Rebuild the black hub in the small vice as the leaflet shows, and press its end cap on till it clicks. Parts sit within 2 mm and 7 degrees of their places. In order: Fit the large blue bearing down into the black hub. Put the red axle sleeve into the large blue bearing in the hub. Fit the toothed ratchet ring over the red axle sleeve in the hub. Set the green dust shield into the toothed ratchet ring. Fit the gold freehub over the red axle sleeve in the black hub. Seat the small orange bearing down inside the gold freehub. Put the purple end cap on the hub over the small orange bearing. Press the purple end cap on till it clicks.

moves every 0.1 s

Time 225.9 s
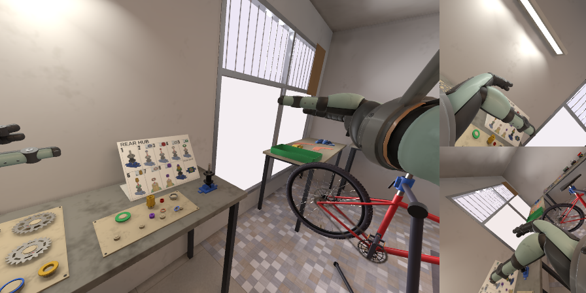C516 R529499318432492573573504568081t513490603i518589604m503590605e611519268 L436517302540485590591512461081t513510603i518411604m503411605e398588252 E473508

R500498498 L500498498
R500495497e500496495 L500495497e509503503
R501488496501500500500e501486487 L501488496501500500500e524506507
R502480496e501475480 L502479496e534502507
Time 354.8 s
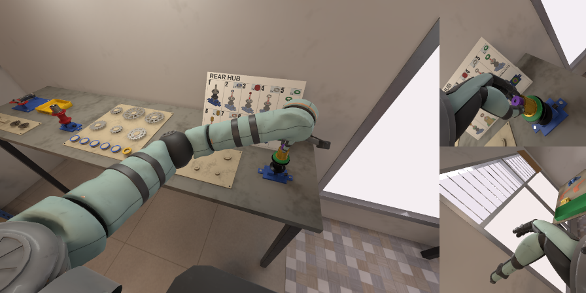C544 R588490283504492600600504496081t513490603i518589604m503590605e598501179 L550596347501600504466504406017t513476604i521447606m505446605e468572321 E518541

Li499505499
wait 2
L498498499
L498497499
L498496499
Lt500495499i499505499m500502500
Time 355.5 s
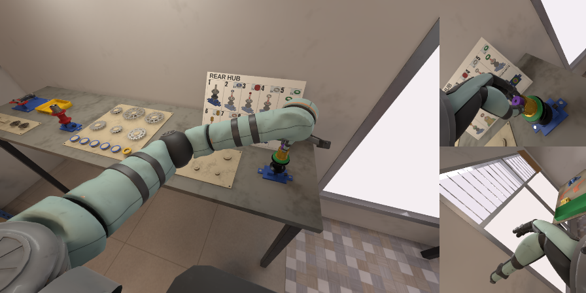C544 R588490283504492600600504496081t513490603i518589604m503590605e598501179 L549596347501600503466504406016t513475605i521447606m505446605e468572321 E518541

Lt500494498m500503499
Li499506498
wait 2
L498496499t500496499i499504499m500502499
L498495499t500498500i500501500m500501500
L498493499t500501500i500499500m500499500
L498491499t500501500i500499500m500498500
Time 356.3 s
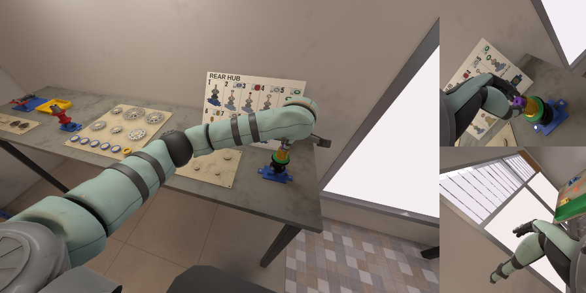C544 R588490283504492600600504496081t513490603i518589604m503590605e598501179 L549595347501600504466504406017t513476604i521446606m505446605e468571321 E518541

L498487499499500499500t500502500i500498500m500497500
L498483499499499498500t500503500i500496500m500496500
L494481498499498496500t500509500i499490499m500491500
L490481497498497493500t500514500i499486499m500487500
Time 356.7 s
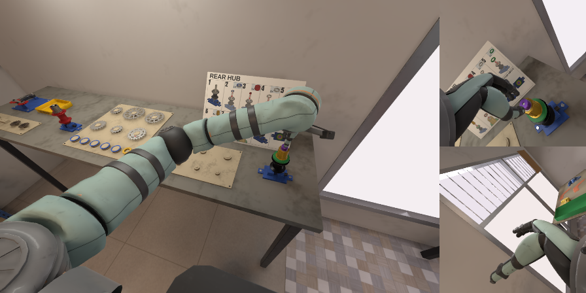C544 R588490283504492600600504496081t513490603i518589604m503590605e598501179 L549589346504600502467504406026t513480604i521442606m505441605e467569322 E518541

L485484496497496491500t500515500i499485499m500486500
L481488494496496490500i500490500
L477490492495495488500
L474492491495494485500
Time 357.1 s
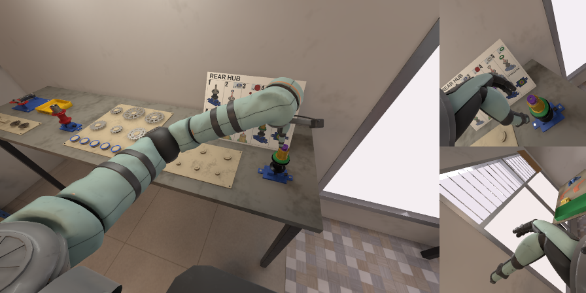C544 R588490283504492600600504496081t513490603i518589604m503590605e598501179 L542583344520598498474503403054t513494604i520428605m505428605e458571324 E518541

L472493490495494485500
L471493490495494486500
L474494491496495488500
L479495492496496491500
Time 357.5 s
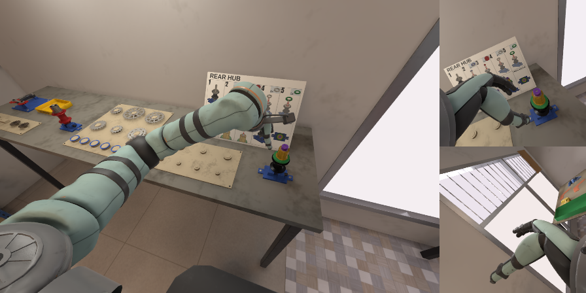C544 R588490283504492600600504496081t513490603i518589604m503590605e599501179 L531580340541591494483502401055t513494604i520427605m505427605e444578323 E518541

L485496494497498494500
L491497497499499497500
L496498498
hold
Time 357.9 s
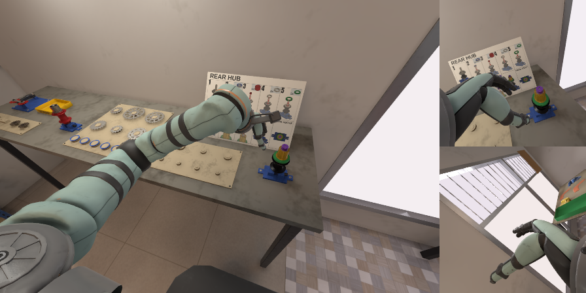C544 R588490283504492600600504496081t513490603i518589604m503590605e599501179 L527579339547588493485500401055t513494604i520427605m505427605e439579323 E518541

L499499499
hold
hold
hold
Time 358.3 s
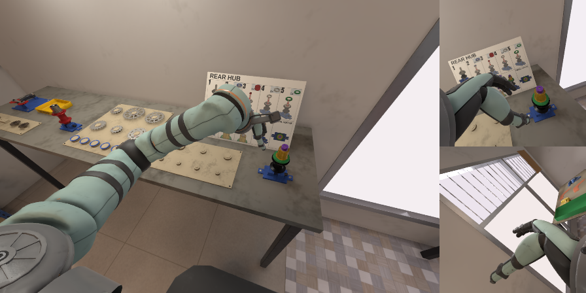C544 R588490283504492600600504496081t513490603i518589604m503590605e599501179 L527579338546588493485500401055t513494604i520427605m505427605e439579323 E518541

hold
hold
hold
hold
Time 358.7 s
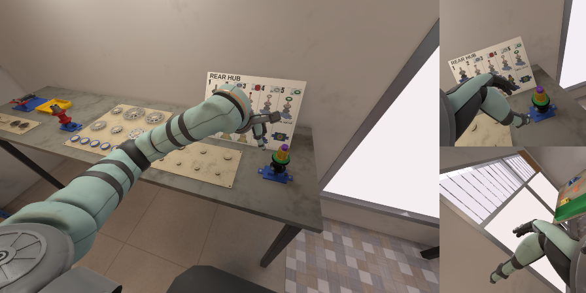C544 R588490283504492600600504496081t513490603i518589604m503590605e599501179 L527579338546588493485500401055t513494604i520427605m505427605e439579323 E518541

done
